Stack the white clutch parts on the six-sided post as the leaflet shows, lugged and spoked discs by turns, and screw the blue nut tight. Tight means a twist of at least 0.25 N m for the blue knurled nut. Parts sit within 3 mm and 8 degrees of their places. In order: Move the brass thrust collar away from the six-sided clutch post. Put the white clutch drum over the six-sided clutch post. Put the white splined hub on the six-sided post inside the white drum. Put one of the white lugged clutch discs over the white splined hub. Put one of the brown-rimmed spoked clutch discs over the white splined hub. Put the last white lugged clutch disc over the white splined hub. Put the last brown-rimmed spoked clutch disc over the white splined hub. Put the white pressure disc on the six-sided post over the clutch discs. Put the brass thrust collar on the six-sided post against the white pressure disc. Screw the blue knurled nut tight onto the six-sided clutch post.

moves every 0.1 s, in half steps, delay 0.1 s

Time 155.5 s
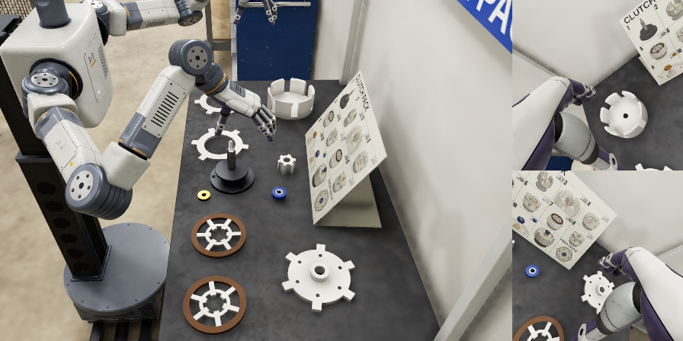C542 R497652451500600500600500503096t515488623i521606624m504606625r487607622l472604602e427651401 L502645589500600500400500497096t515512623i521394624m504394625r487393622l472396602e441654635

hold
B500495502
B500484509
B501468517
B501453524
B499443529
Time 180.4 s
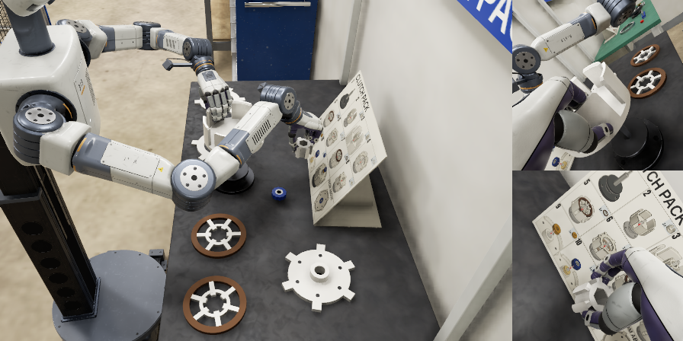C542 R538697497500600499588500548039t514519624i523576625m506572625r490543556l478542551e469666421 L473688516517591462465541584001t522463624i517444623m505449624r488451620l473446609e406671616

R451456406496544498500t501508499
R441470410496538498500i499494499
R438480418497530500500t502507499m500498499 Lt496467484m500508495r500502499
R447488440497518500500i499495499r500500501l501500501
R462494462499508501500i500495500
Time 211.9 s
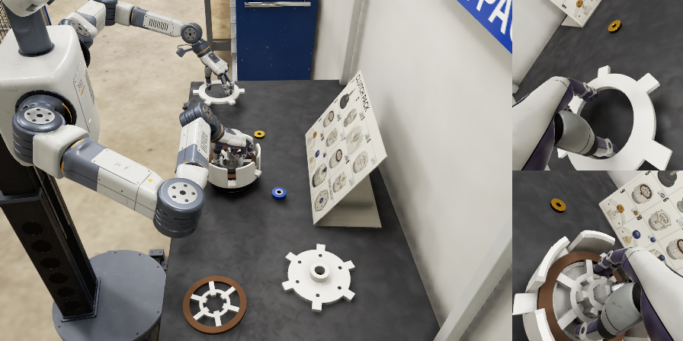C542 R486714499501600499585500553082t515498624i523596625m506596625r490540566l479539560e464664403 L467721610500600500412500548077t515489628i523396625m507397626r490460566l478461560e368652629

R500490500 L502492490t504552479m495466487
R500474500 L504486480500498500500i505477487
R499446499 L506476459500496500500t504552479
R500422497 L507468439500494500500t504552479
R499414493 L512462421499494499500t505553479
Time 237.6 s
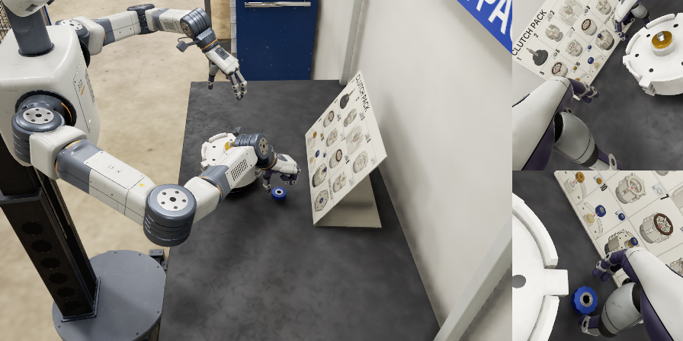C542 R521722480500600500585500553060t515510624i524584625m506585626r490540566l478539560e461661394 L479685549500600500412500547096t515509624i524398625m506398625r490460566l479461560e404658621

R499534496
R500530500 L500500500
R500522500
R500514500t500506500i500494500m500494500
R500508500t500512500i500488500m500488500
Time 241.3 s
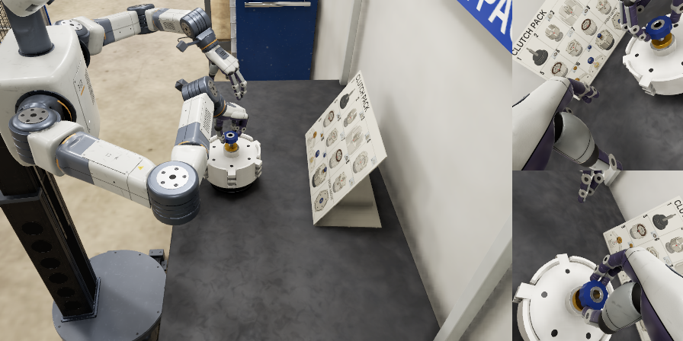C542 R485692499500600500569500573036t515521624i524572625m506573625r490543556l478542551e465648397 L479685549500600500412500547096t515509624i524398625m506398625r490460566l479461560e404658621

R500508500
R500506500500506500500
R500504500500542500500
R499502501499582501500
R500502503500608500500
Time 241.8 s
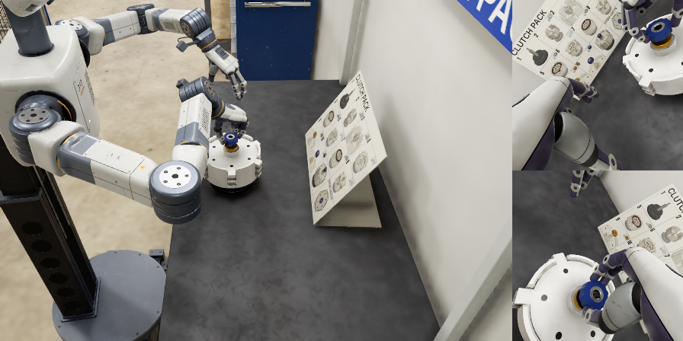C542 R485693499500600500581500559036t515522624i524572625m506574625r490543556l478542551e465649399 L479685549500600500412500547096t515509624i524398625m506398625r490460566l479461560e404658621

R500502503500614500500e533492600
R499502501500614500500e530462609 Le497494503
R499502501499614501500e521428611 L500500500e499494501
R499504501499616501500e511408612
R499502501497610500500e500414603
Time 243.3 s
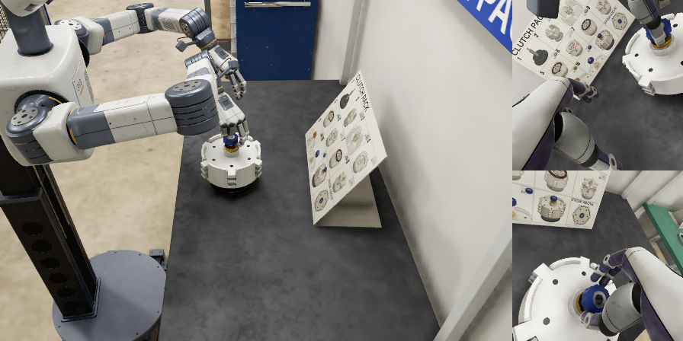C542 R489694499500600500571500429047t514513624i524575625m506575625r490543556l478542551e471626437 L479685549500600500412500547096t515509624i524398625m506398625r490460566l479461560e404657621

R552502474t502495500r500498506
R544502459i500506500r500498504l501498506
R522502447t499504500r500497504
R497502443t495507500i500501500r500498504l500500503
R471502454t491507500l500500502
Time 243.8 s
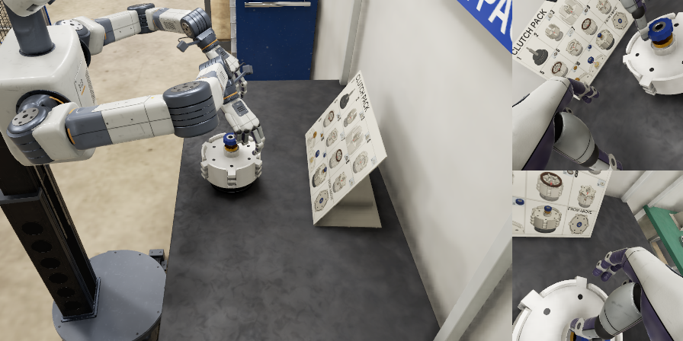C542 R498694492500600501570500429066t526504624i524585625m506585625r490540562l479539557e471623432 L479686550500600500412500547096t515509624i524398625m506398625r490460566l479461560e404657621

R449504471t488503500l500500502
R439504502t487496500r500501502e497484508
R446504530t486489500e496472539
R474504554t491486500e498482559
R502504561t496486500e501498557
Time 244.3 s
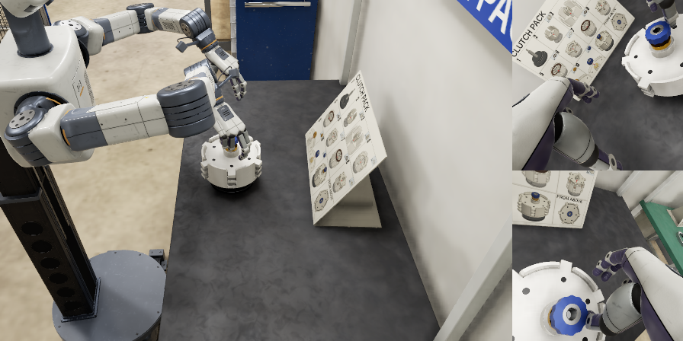C542 R487694489500600501570500429055t509515624i524585625m506585625r490540565l478539559e470620428 L479685548500600501412500547096t515509624i524398625m506398625r490460566l479461560e405657621

R531502545t502490500e501506543
R549500523t506495500
R550500492t508500501
R545500469t508505501
R526500449t504509501
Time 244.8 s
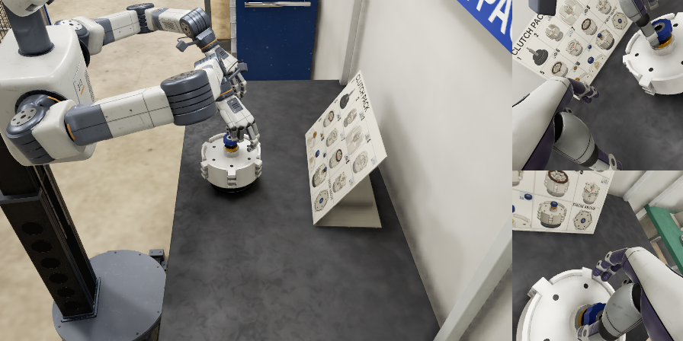C542 R495695497500600500571500429073t515497624i524585625m506585625r490540566l478539559e470620437 L479685550500600500412500547096t515509624i524398625m506398625r490460566l479461560e404657621

R502502441t498512500
R472502449t493512500
R450502467t490510500
R438504498t486502501
R444504528t485493501
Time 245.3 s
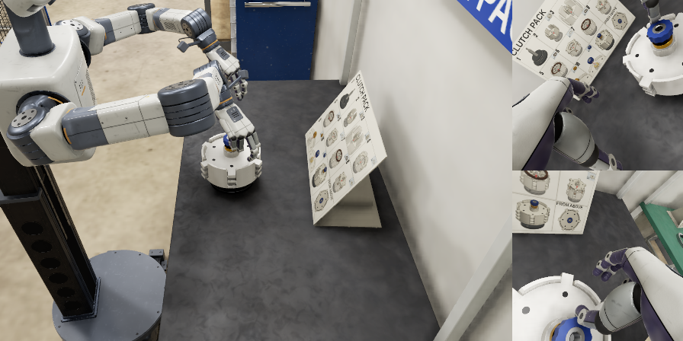C542 R493694486500600501569500428050t522520623i524585625m506585625r490540566l478539559e469619427 L479686549500600501412500547096t515509624i524398625m506398625r490460566l479461560e404657621

R470504553t488488500
R499504561t495485500
R528502548t502487500
R547500527
R553500495t510499501
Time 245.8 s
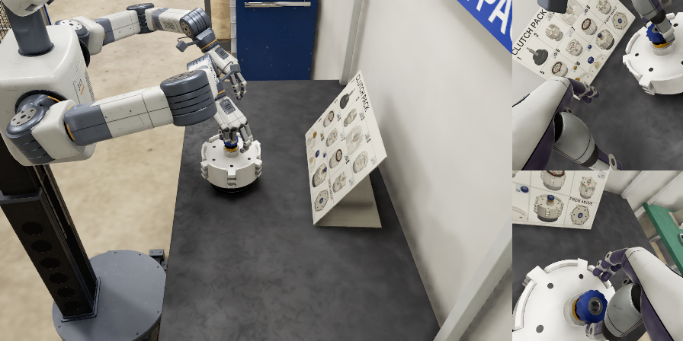C542 R490695497500600500571500429068t503502623i524585625m506585625r490540566l478539559e470620436 L479685550500600500412500547096t515509624i524398625m506398625r490460566l479461560e404657621

R549502471t511504501
R529502449t507509501
R502504441t500511500
R472502449t494511500
R449504465t488508500
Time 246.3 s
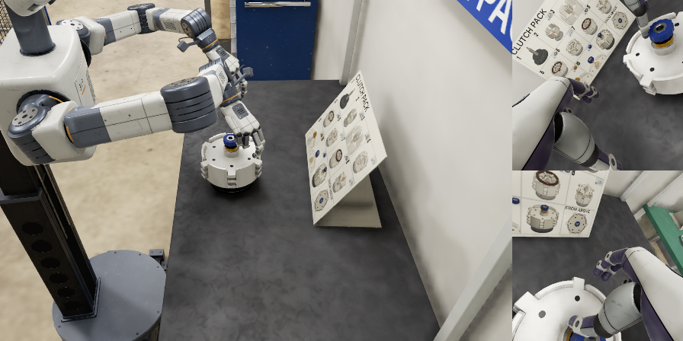C542 R497695488500600501569500428058t529512624i524585625m506585625r490540566l478539559e470620429 L480686549500600500412500547096t515509624i524398625m506398625r490460566l479461560e404657621

R439504496t485500501
R444504528t486490501
R470504553t491485501
R498504562t497484500
R529502549t503487500
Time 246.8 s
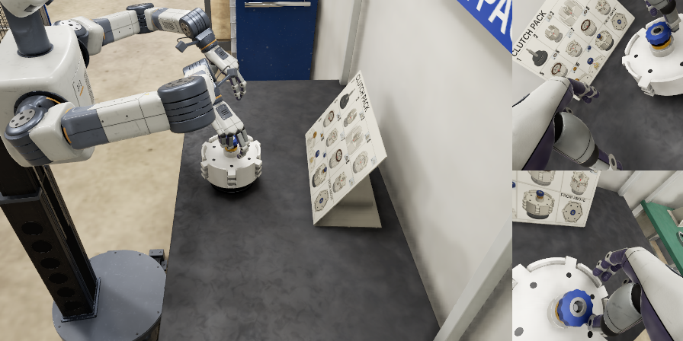C542 R487695492500600500571500429058t505512624i524585625m506585625r490540566l478539559e470620431 L479685549500600501412500547096t515509624i524398625m506398625r490460566l479461560e404657621

R547500527t508493500
R553500495t510499501
R546502471t509504501
R529502452t505508501
R507502442t499510500
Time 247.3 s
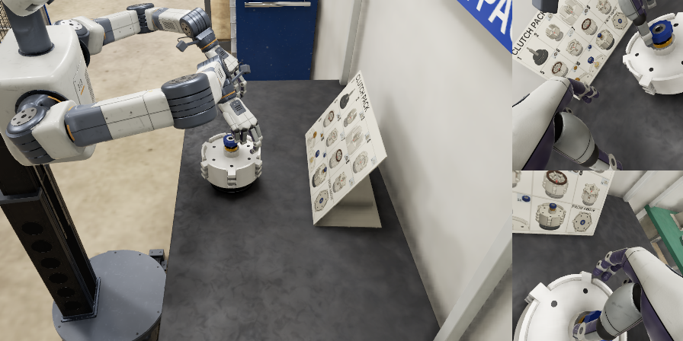C542 R497696495500600500570500429072t520498624i524585625m506585625r490540566l478539559e470621435 L479685550500600500412500547096t515509624i524398625m506398625r490460566l479461560e404657621

R494502443t494511500
R489502453t488509500
R490502471t487503500
Rt492500500
Rt498498500
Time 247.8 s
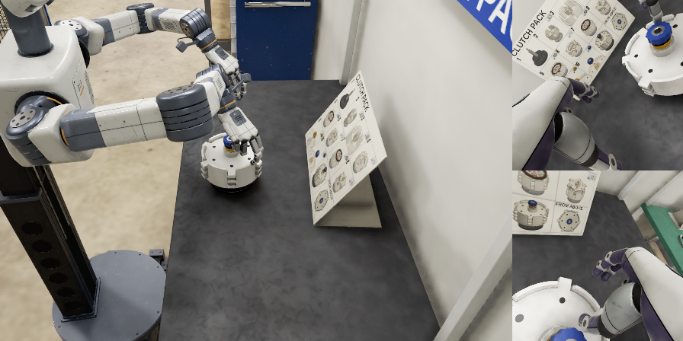C542 R496696484500600501570500429059t515511624i524585625m506585625r490540566l478539559e469620425 L479685549500600501412500547096t515509624i524398625m506398625r490460566l479461560e404657621

Rt501497500
hold
hold
hold
hold
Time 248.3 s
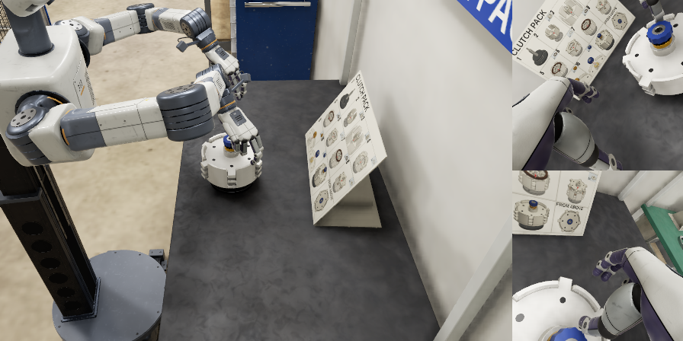C542 R497696484500600500571500429061t515509624i524585625m506585625r490540566l478539559e469620425 L479685549500600500412500547096t515509624i524398625m506398625r490460566l479461560e404657621

R500500500
hold
hold
R500498503500464500500e494486481
R501496510500428500500
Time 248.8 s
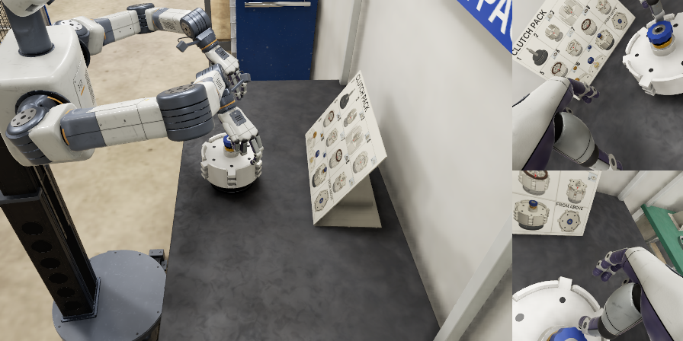C542 R497696484500600500572500430061t515509624i524585625m506585625r490540566l478539559e469620425 L479685549500600500412500547096t515509624i524398625m506398625r490460566l479461560e404657621

R495496515500408500500
R489498521500406500500
R483500529500404500500
R479500533501404499500
R473500536501406499500e485504451
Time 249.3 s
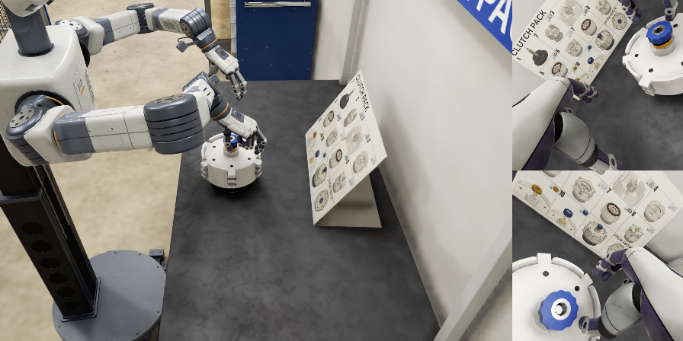C542 R495695490500600499600500503061t515509624i524585625m506585625r490540566l478539559e466618412 L479685549500600500412500547096t515509624i524398625m506398625r490460566l479461560e404657621

R467500536500406500500t500501500i500499500e486502458
R460498534501406501500t501506500i500497500m500498500e486498464
R461494528503412500500t500506500i500495500m500496500e486494470
R474494519503442500500t500513500i500488500m500488500e491496481
R488500508501476501500t500511500i500488500m500488500
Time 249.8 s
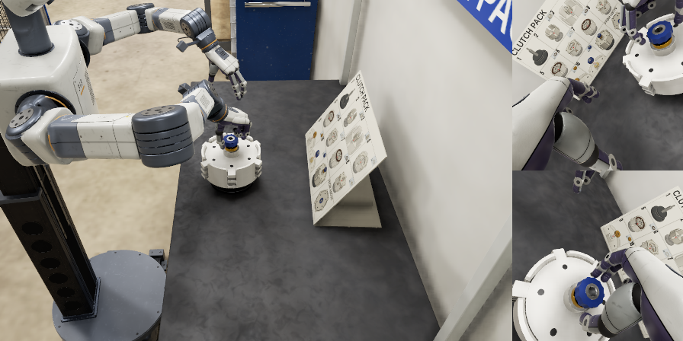C542 R486694498501600500566500575049t515515624i524579625m506581625r490540566l478539559e462617402 L479685549500600500412500547096t515509624i524398625m506398625r490460566l479461560e404657621

Rt500510500i500488500m500488500
Rt500501500i500499500m500499500
Rt501514497i499494499m500495498r500500498l501500498
R499502499500508500500t503528491i498488496m500489495r500500497
R499502499500544500500t503531490i498484496m500486495l501500497e514526512
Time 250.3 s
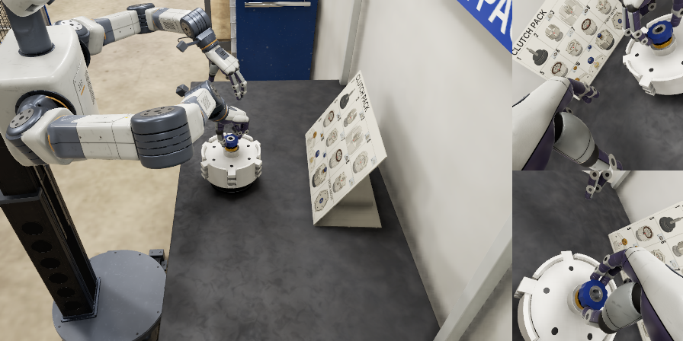C542 R485694498500600500565500576037t515522624i524574626m506575625r490540565l479539558e462617402 L479685549500600500412500547096t515509624i524398625m506398625r490460566l479461560e404657621

R500502500499584501500t503533489i498480495m500482494r500500497
R501502501500608500500t503531489r500500497l501500498
R501502501500612500500l500500498
R500502500500614500500t503533489r500500497l500500498
R500502500499612501500e514488612
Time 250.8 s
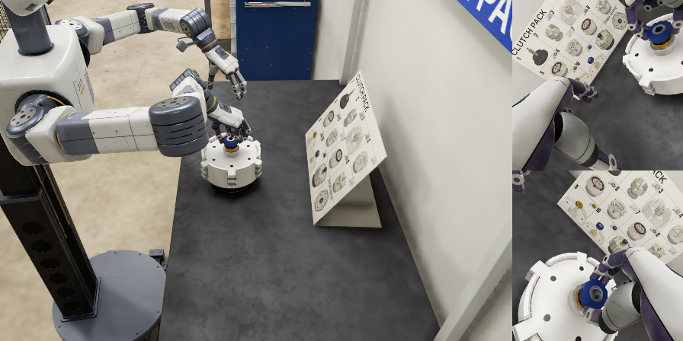C542 R485695499500600501600500509035t515523624i525573625m507574625r490540561l479540555e468621414 L479685549500600500412500547096t515509624i524398625m506398625r490460566l479461560e404657621

R500502500497614500500t504533488i497482495r500501497l500501498
R500502500497612500500
R500502500499612501500e502516582
R501502499499610501500t504532489i497483496m499484495r500501499l500501498e494498576
R501502499499612501500e490492569
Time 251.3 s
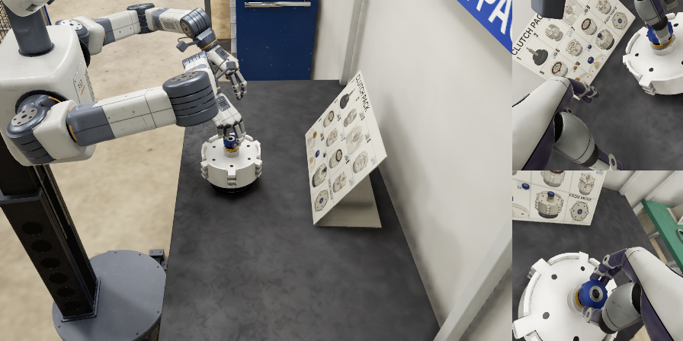C542 R486695499500600500554500416036t515522624i524572625m506574625r490541557l478541552e470621442 L479686549500600500412500547096t515509624i524398625m506398625r490460566l479461560e404657621

R500502497500614500500e489490559
R500502497500612500500t503532489r499501499e494504541
R500502497500604500500
R499502499500568500500
R499502499t502531490m500485496r500501499
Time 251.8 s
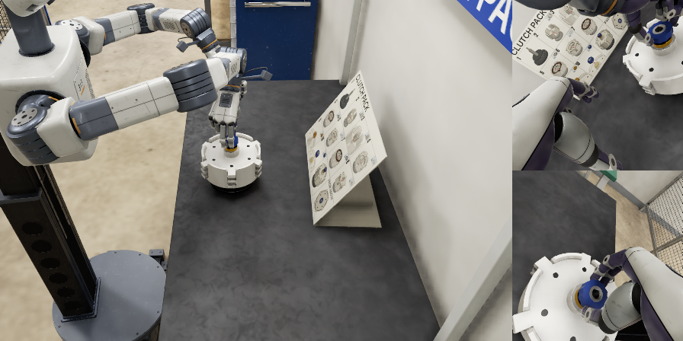C542 R486695499500600500473500404036t516522624i524572625m506573625r490542556l478541551e469622451 L479686549500600500412500547096t515509624i524398625m506398625r490460566l479461560e404657621

hold
hold
R499502499501520501500t502530490i498484496m499486495
R499502499501542501500i498485496
R499502499501550501500t502529490
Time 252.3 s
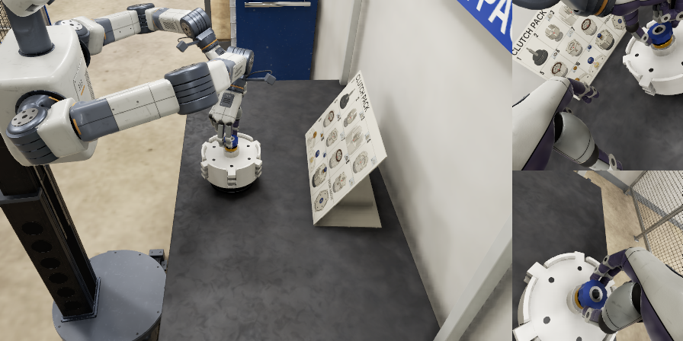C542 R486695499500600500459500409036t515522624i524572625m506573625r490543556l478541551e469623451 L479686549500600500412500547096t515509624i524398625m506398625r490460566l479461560e404657621

R499502499500544500500m500486496
R497502500500526500500t504530491
Rt506532490
R499502501503502500500
hold
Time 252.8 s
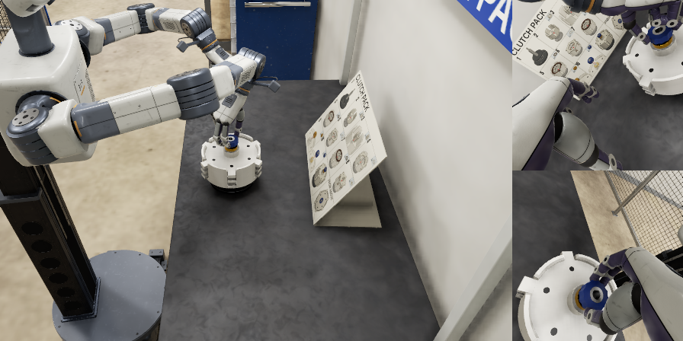C542 R486695499500600499437499422036t512522624i524571625m506573625r490543556l478541551e470626450 L479686549500600500412500547096t515509624i524398625m506398625r490460566l479461560e404657621

hold
R499502501500520500500t508531490m499485495
R499502501500542500500
R499502501500550500500
R499502501501544499500
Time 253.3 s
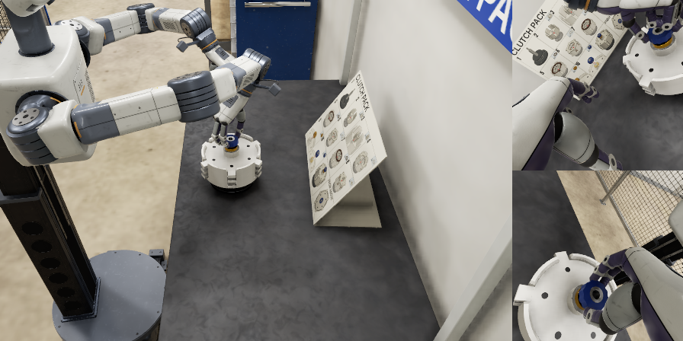C542 R486695499500600499424499435036t513522624i524571625m506573625r490543556l478541551e470627449 L479686549500600500412500547096t515509624i524398625m506398625r490460566l479461560e404657621

R499502501501528499500
hold
Rt510531490
hold
R499502501503506500500
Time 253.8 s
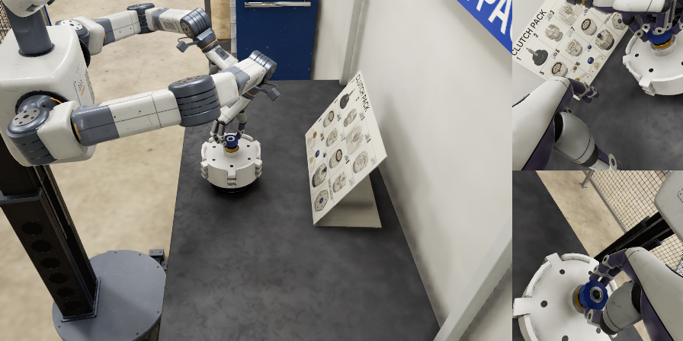C542 R486695499500600499415500448035t511522624i525571625m505573625r490543556l478541551e471628446 L479686549500600500412500547096t515509624i524398625m506398625r490460566l479461560e404657621

R499502501503524500500e502494490
R499502501500542500500t511531490m500486496
R499502501500548500500
R499502501501544499500
R500502500503530500500t512531490
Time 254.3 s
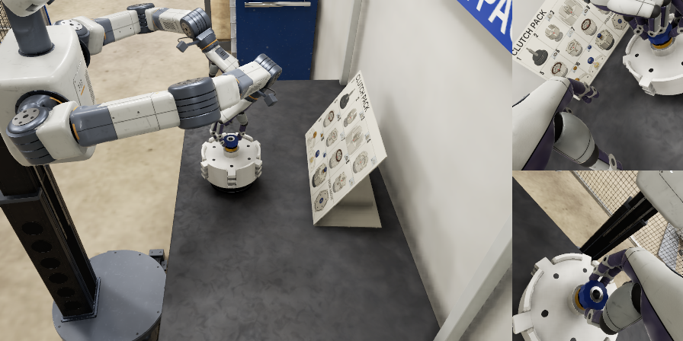C542 R486695499500600499404500471035t511522624i525571625m506573625r490543556l478541551e471627443 L479685549500600500412500547096t515509624i524398625m506398625r490460566l479461560e404657621

hold
Rt515530490
hold
R499500501501506499500
R499500501501524499500
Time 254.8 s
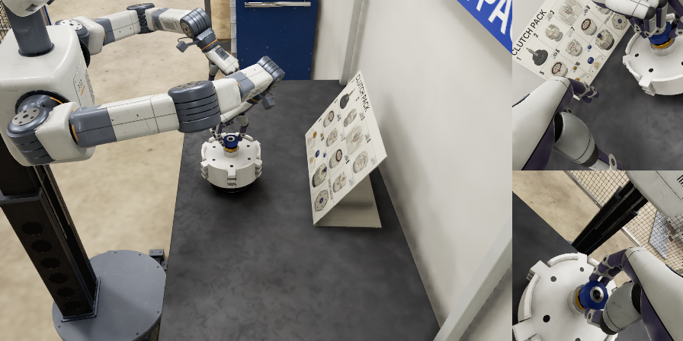C542 R486695498499600500402499480035t512522624i525571625m506573625r490543556l478541551e471627441 L479685549500600500412500547096t515509624i524398625m506398625r490460566l479461560e404657621

R499500501501544499500
R499500501501552499500
R499500501501548499500t515530490
R500500503501530499500
hold
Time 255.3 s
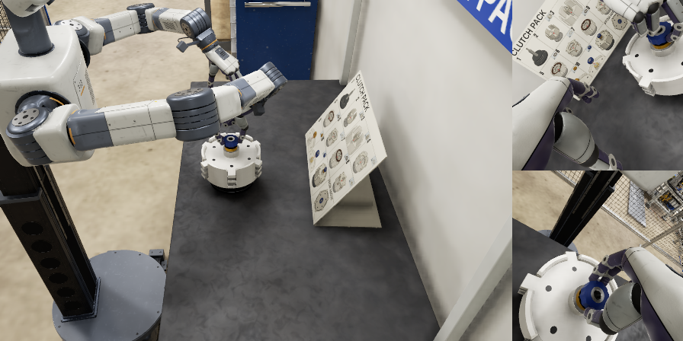C542 R486695498500600500401500512035t512522624i526570625m506574625r490543556l478541551e472627433 L479685549500600500412500547096t515509624i524398625m506398625r490460566l479461560e404657621

R498500504501506499500
Rt517530490i495487497
hold
R500500503501508499500t517529490m499486495
R500500503501526499500
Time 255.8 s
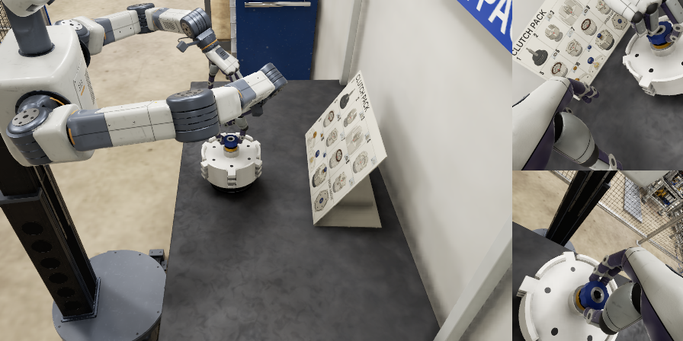C542 R486695498499600500401499514036t512522624i525571625m506573625r490543556l478541551e472627432 L479685549500600500412500547096t515509624i524398625m506398625r490460566l479461560e404657621

R500500503501544499500
R500500503501552499500
R502500509503548497500t503526491m500486495
R508500512502532496500t488514496i499491497m501488496
Rt487506499i500494498m501490497
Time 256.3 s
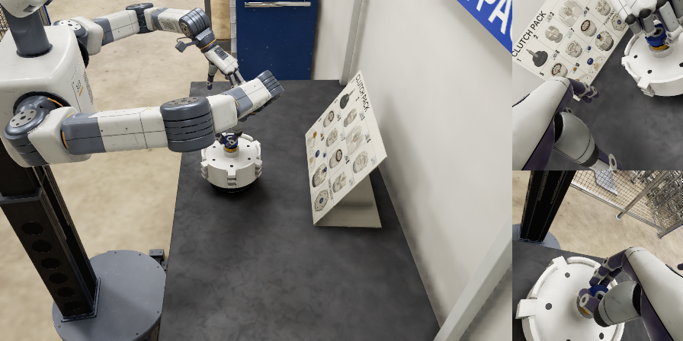C542 R484695497499600499411499545013t532540618i523565624m505571624r490543556l478541551e471626424 L479685548500600501412500547096t515509624i524398625m506398625r490460566l479461560e404657621

Rt486500501i500496499m501492498
Rt487499502i499494499m500489498
Rt490497503i499495499m500490498
R517498512t490490505i500502501m500497499r500499502l500499501
R518496511503500497500t489485506i500505501m500499500r500498506l501498506
R517482509t487467506i501520501m500515500r500497507l501498505
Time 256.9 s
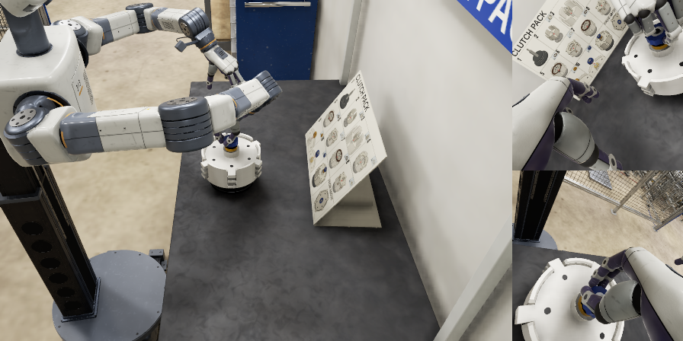C542 R484695497499600499412500548008t531543619i523563624m506569625r490542556l478541551e470625422 L478685549500600501412500547096t515509624i524398625m506398625r490460566l479461560e404657621

R517462503503502497500t485451505i500531501m500527501r500499507
R518442487502516496500t482441500i500529501m500533500l500500502
R506436462501534499500t489467496m500521499r500501503
R500432429501554499500t496490498i500509499m500508499r500500502l500500502e456446394
R498440409501568499500t500504501
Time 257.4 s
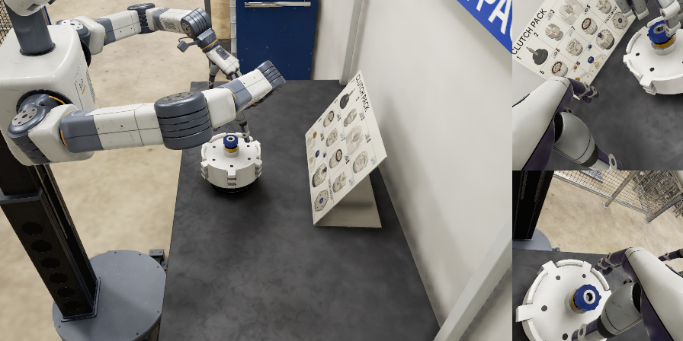C542 R486685495500600499419500559096t515487622i524598626m507602626r490540565l478539557e468619416 L479686550500600500412500547096t515509624i524398625m506398625r490460566l479461560e404657621

R501450404500570500500l500500502
R505458411500562500500
R505472435500542500500t500501501l501500501
R504480461500524500500
R502490482
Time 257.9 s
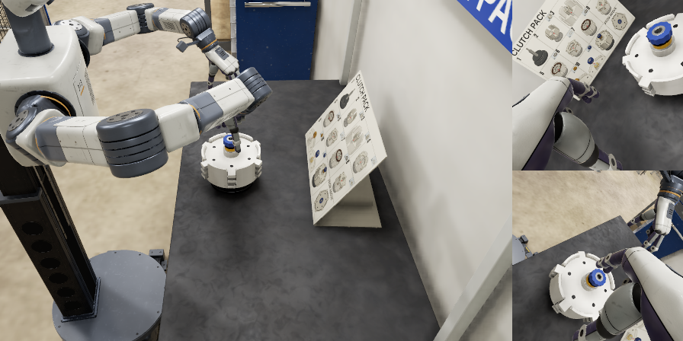C542 R486672473500600500460500592096t515491624i524603625m507602625r490540566l478539559e452611388 L479685549500600500412500547096t515509624i524398625m506398625r490460566l479461560e404657621

hold
R500500500500500500500
hold
hold
hold
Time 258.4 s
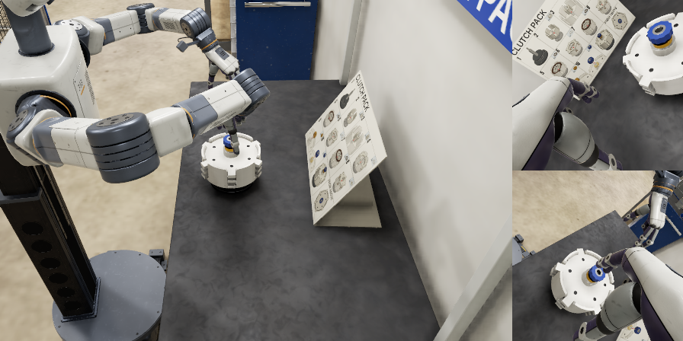C542 R487671471500600500464500593096t515491624i524603625m507602625r490540566l479539559e450610386 L479685549500600500412500547096t515509624i524398625m506398625r490460566l479461560e404657621

hold
hold
hold
hold
hold
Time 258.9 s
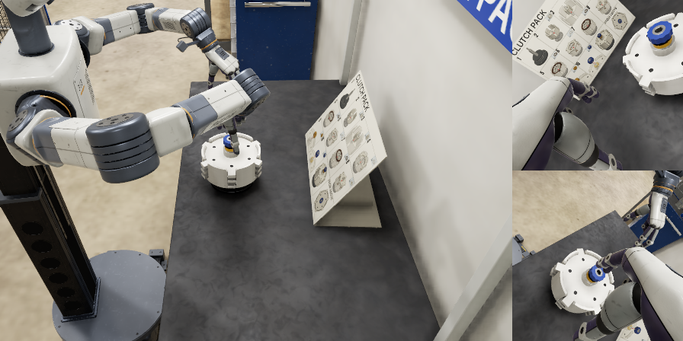C542 R487671471500600500464500593096t515491624i524603625m507602625r490540566l479539559e450610386 L479685549500600500412500547096t515509624i524398625m506398625r490460566l479461560e404657621

hold
hold
hold
hold
hold
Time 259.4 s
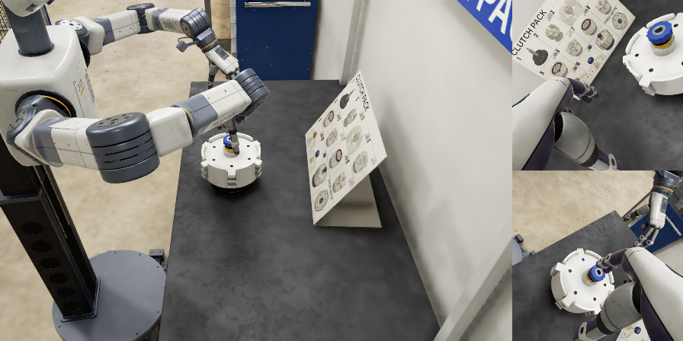C542 R487671471500600500464500593096t515491624i524603625m507602625r490540566l479539559e450610386 L479685549500600500412500547096t515509624i524398625m506398625r490460566l479461560e404657621

done
